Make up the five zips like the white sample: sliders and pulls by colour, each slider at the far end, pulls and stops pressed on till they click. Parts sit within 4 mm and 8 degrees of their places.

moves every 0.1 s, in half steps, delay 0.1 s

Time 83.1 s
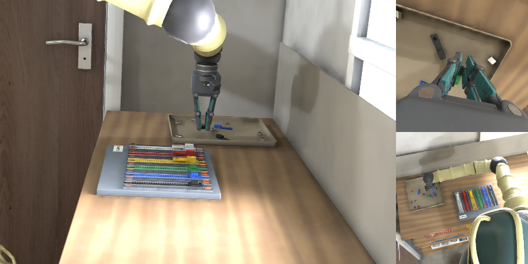C515 R512613708501600500401501489012e496528592

R494470386500436502500
R493484370498424502500e480460379
R492494364498420502500
R492498364498418500500
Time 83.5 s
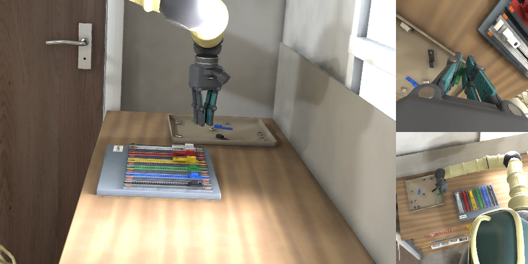C515 R510609682500600501419501441012e492519568

R492500364498418500500
R492500364498420500500e454456389
R492500362498420500500e446456390
R492502364498422500500e443456398
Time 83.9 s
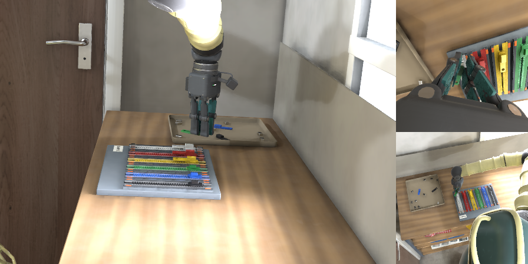C515 R509609652501600500468501405012e483509543

R493506370498430502500e442456407
R492512388498454502500
R494514410500478500500
R497518440500492500500
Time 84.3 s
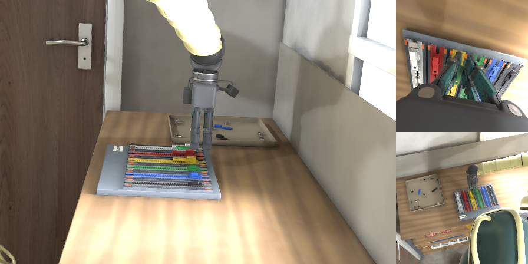C515 R508611628500600501503501400012e472500526

R499522466498498500500
R499514488
R500504498
hold
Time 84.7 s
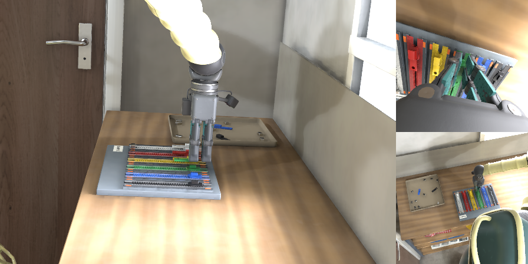C515 R508614623500600500504500400012e470500525

hold
hold
hold
R498500502
R498500504
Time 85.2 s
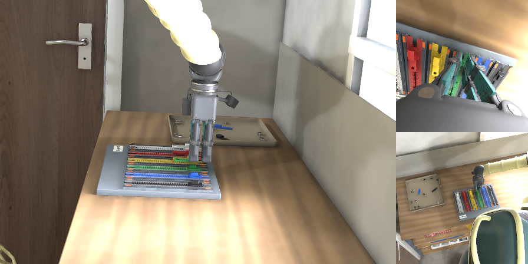C515 R508614623500600500504500400012e470500525

hold
hold
hold
R500504500
R500510500
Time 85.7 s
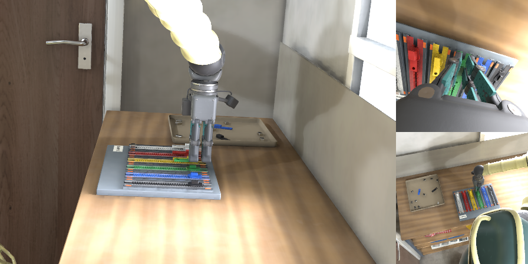C515 R508615624500600500504500400012e470500525

R498514500
R498514502
R498512502
R500510500
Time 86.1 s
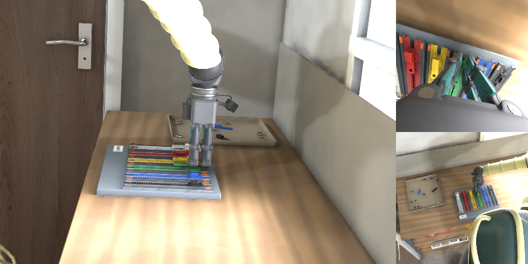C515 R508618624500600500504500400012e471501526

R500508500
R500508500
hold
hold
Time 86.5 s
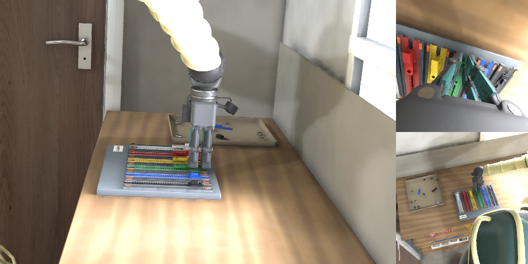C515 R508618624500600500504500400012e471501526

R500506500
R500504500
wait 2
R500504500500500500514
R500504500500500500513
hold
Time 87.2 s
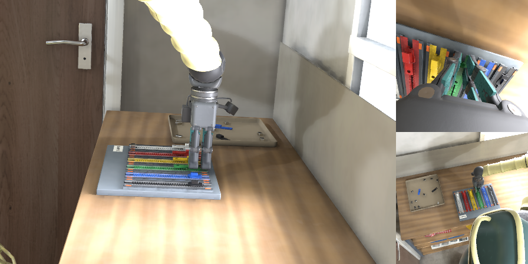C515 R508619623499600500504500400026e471501526

hold
R498488504
R499470508
R502460524
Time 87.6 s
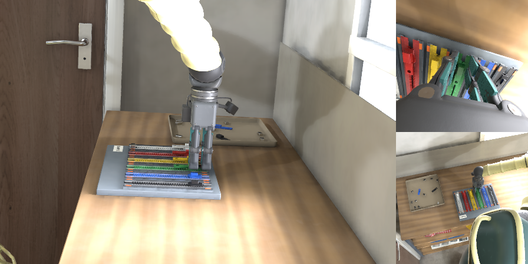C515 R508616624500600500504500400025e471501526

R508462547
R515470579500502500500e534520543
R517480607500506500500e548536568
R519488625500510500500e558540589
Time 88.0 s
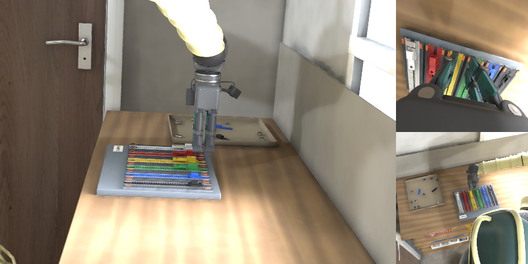C515 R511610640500600500502500400025e478504535

R523492632500512500500e559542601
R524496634500510498500
R522498635500510498500
R522498635500512498500
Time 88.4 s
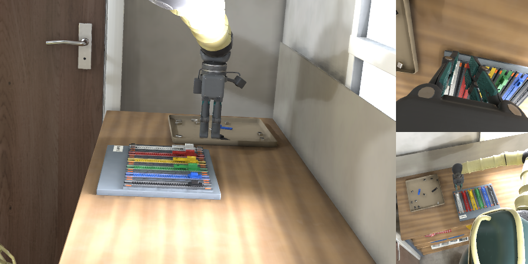C515 R516609672500600500492500400025e490512558

R522498635500512500500e538536617
R522498635500510500500
R522500635502510498500
R524500634502510498500
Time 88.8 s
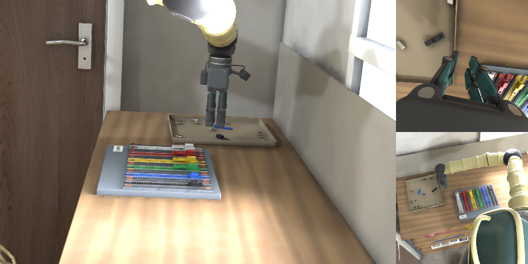C515 R521609698499600500485500401025e497519585

R521500633500510498500e515522629
R521502633500510498500e507522628
R521508631502510498500e499524629
R522516619502508498500
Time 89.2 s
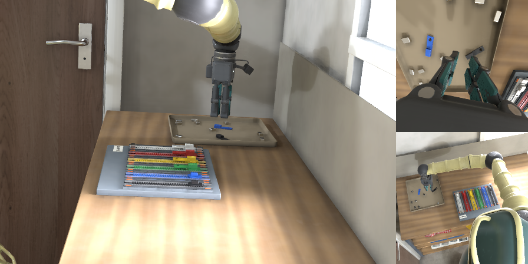C515 R526610726499600499478499403025e499523613

R516526597
R512532567
R507532536
R503526512
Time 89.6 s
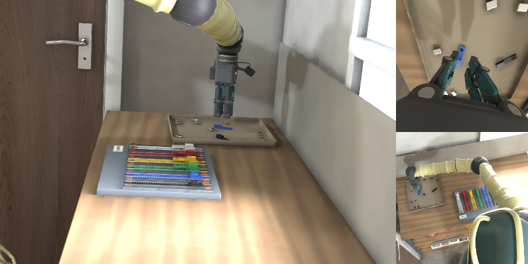C515 R528616742499600499476499403025e497527631

hold
hold
R500500500
hold
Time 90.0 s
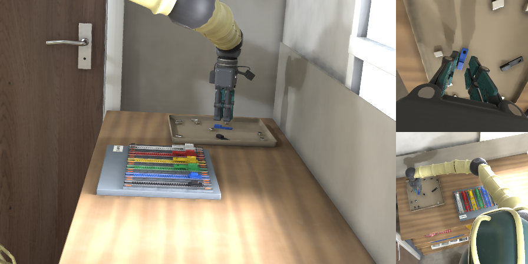C515 R528618742500600500476500403025e496527631

R500506500
R500514500
R500522500
R500522500
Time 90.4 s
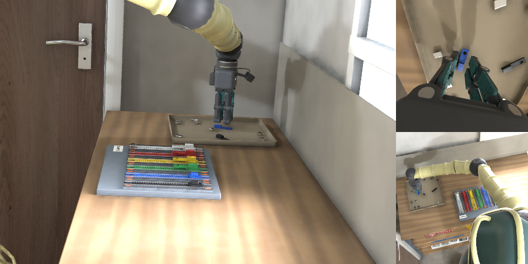C515 R528620742500600500476500403025e496529632

R500518500
R500510502
R500506502
hold
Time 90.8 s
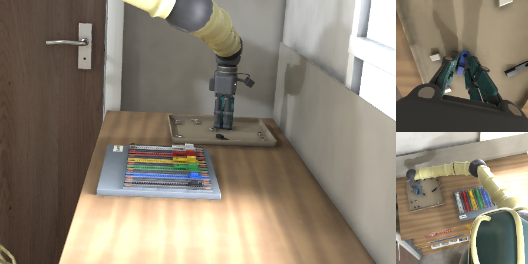C515 R529623743500600500476500403025e495530633

hold
R498500500500500500475
hold
hold
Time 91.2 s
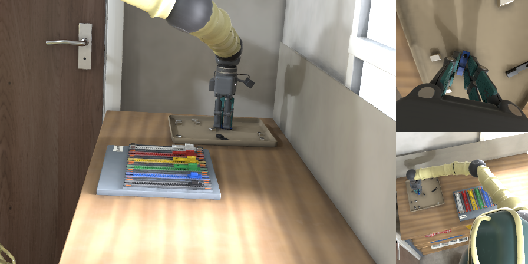C515 R529623742500600500476500403012e495530633

hold
R500498500
hold
hold
R500500500
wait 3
R498478500e501500492
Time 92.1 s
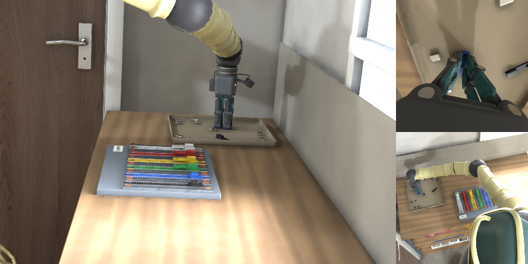C515 R529623742500600500476500403012e495530633

R497456494e509486483
R493444470500508500500e514476455
R487444443500520500500
R480456407500546502500
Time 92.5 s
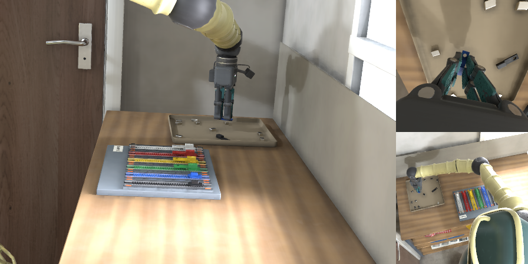C515 R527612734501600500466501406012e498526623

R476472382500574502500
R473488368500590504500e496498364
R470496366500596504500e486504365
R470500366500598502500e481500367
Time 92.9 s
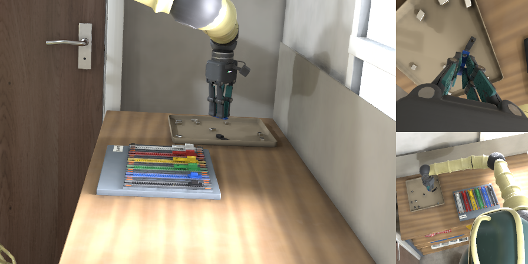C515 R522609710501600501420501440012e498524595

R470502364500598502500e475494370
R470502364500598502500e467490370
R472502364500598502500e461486375
R472502364500598502500e457478377
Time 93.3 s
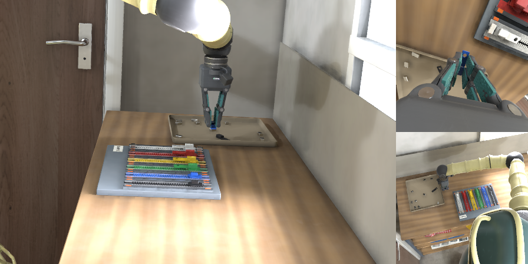C515 R515609677501600501401501517012e491522567

R470502366500598502500e454470382
R470500366500598502500e448464384
R470500366500596502500e444458388
R470500366500596502500e441452395
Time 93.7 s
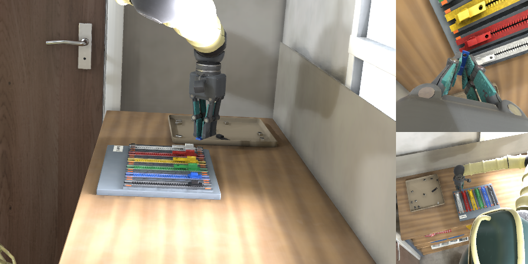C515 R510609652501600501431500572012e480514541

R470500366500596502500
R471502370500586502500
R473506376500570502500
R477510392500544502500
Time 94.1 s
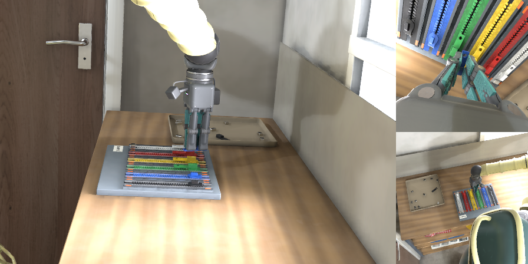C515 R504610624501600500487500599012e467501521

R481514413500520502500
R487518443
R491520469498500500500
R497512488
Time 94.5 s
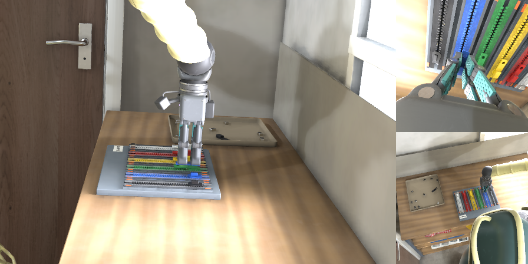C515 R501613610500600501496499600012e461495515

R500504496
hold
hold
R500506502
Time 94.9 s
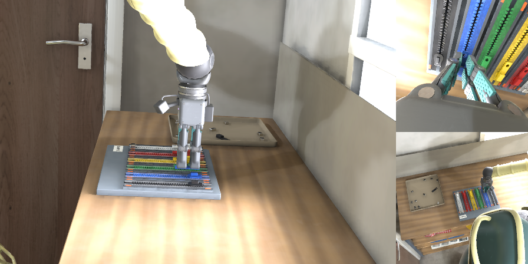C515 R501614609500600500496500600012e460494514

R500512502
R500514502
R498512502
R498512502
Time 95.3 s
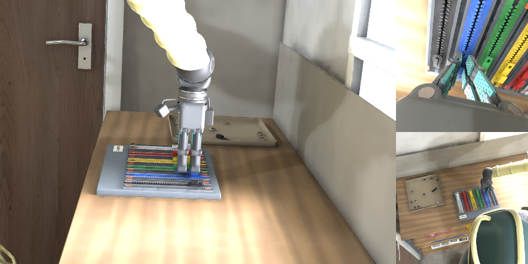C515 R501617609500600500496500600012e461496515

R498510500
R498508500
R498508500
hold
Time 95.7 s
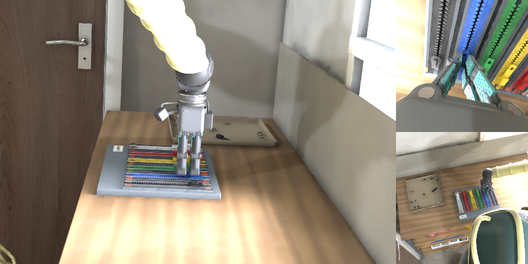C515 R501618609501600500496500600012e461496516

hold
hold
R500504500
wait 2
R498504500500500500514
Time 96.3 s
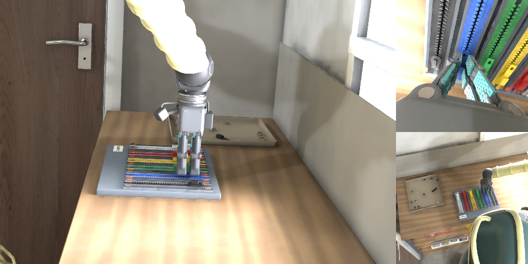C515 R501618609500600500496500600012e461496516

R498504500500500500512
hold
R500498502
R500488504
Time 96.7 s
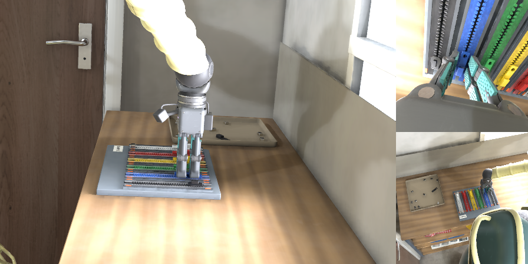C515 R501619609500600500496500600024e462497516

R501470506
R504460522500502500500
R508462547500504500500
R515474579498512500500
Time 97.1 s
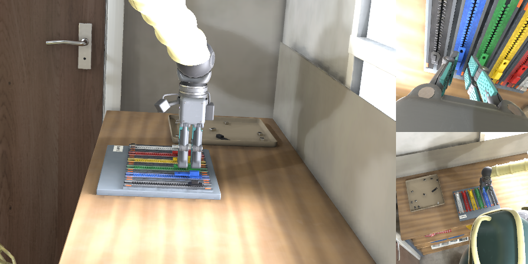C515 R502611616500600500499500600024e463496517

R523482606500526500500e549556558
R527488626500538500500e557574575
R526494634500542500500
R526496638500544500500
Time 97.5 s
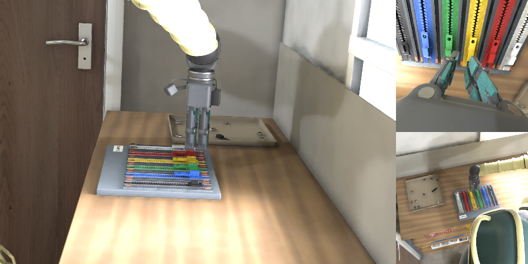C515 R508609643500600500526500597024e474510532

R528498640500544500500
R528498640500544500500e552564612
R528500638500544498500e544564615
R526500636500544498500
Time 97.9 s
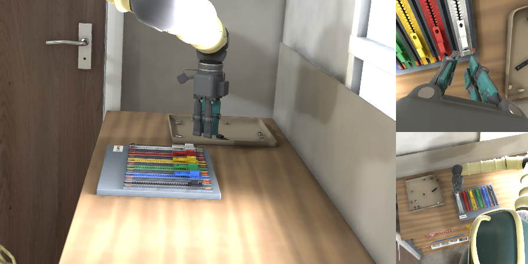C515 R513609669499600500553501585024e486524556

R528498638502544498500
R528502638502542498500
R526506636500540498500e521544631
R523516625500532498500
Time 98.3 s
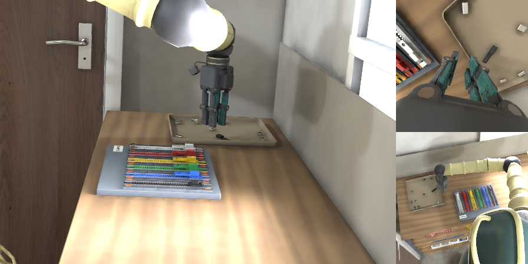C515 R519610699499600500577501564024e492533584

R521526605502518498500
R516530573502508498500
R507532538
R503528514
